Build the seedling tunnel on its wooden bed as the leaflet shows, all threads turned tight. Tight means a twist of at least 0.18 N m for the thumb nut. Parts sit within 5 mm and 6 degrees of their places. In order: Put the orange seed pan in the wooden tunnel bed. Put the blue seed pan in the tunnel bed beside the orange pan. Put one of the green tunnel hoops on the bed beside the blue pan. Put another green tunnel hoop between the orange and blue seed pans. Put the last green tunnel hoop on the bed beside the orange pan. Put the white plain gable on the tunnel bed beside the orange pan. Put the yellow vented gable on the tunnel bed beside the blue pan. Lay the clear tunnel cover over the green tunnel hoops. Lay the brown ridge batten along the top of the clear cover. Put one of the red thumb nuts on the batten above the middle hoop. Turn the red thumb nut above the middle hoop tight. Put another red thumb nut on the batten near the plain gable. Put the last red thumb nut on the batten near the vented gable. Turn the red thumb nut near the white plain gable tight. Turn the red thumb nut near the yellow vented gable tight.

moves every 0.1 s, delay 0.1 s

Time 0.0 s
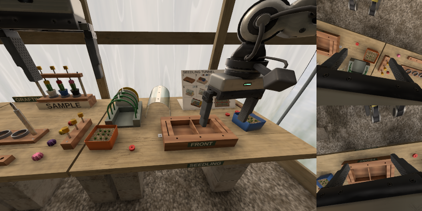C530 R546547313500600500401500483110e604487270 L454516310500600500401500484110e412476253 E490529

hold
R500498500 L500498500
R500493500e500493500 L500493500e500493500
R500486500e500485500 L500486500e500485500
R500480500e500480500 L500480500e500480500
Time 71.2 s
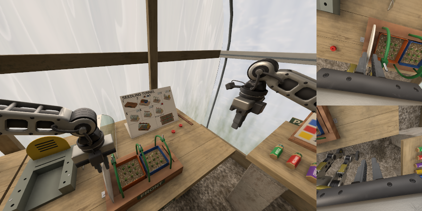C530 R581572338500600500587500550020e619542281 L450598311500600500587500549014e395513274 E490529

R539517520 L483477498
R538516519 L470477497
R528512514 L459477495
R518508509 L452477494
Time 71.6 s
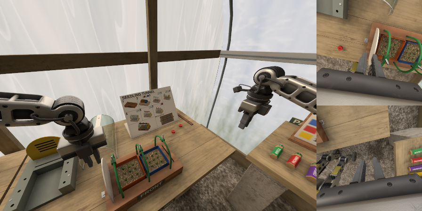C530 R597579346499600500587501550020e620543280 L441588310500600500587500549014e387511263 E490529

R508504505 L449478494
L449480495
L448480494
L448481494
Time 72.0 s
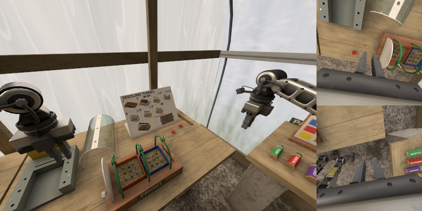C530 R600580347500600500587500550020e620543280 L422579308500600500587500549014e379514250 E490529

L450482495
L454483495
L466487496
L479493498
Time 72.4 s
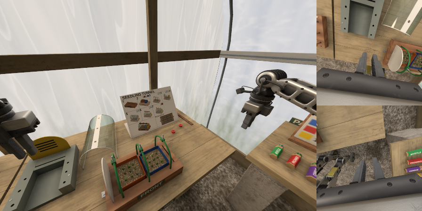C530 R600580347500600500587500550020e620543280 L398570305500600500587499549014e374520237 E490529

L490497500
hold
hold
L500500500
hold
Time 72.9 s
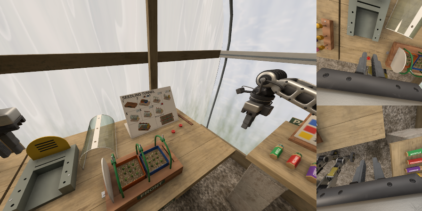C530 R600580347500600500587500550020e620543280 L395569305500600500587500549014e374520236 E490529

B500500503
B500500509
B500500516
B500500523
B501500530
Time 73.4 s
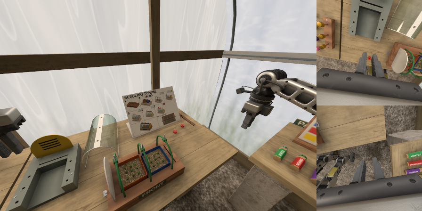C530 R600580347500600500587500550020e620543280 L395569305500600500587500549014e374520236 E490529

B501500536
R499500501 L499500499 B501500542
B501500548
B502500553
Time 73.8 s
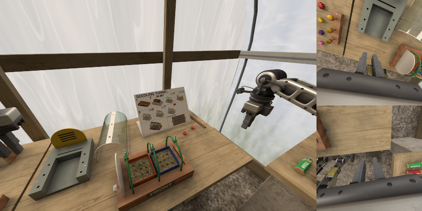C530 R600580348500600500587500550020e620543280 L394569305500600500587500549014e374520236 E490529

B502500558
B502500563
R499500500 B502500567
B502500571
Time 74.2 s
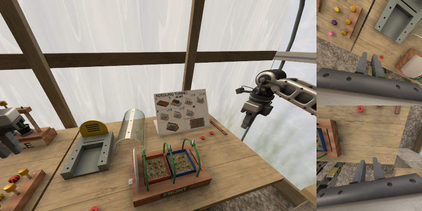C530 R600580348500600500587500550020e620543280 L394569305500600500587500549014e374520236 E490529

B502500575
B502501578
B502501580
L499501499 B502500582
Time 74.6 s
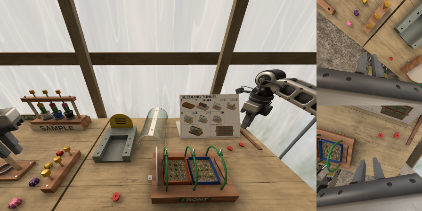C530 R600580348500600500587500550020e619543281 L394569305500600500587500549014e374521236 E490529

B502500583
R500500500 B502500584
B502500584
B502500584
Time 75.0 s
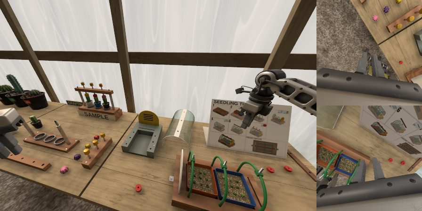C530 R600580348500600500587500550020e619543281 L394569304500600500587500549014e373521235 E490529

B502500583
B502500582
B502500580
B502500577
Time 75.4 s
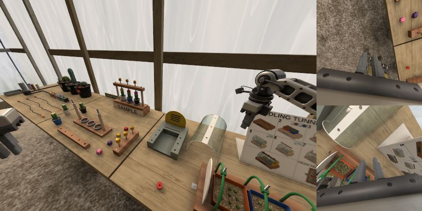C530 R600580348500600500587500550020e619543281 L394569304500600500587500549014e374521235 E490529

B502500574
B502501571
B502501568
B502500563
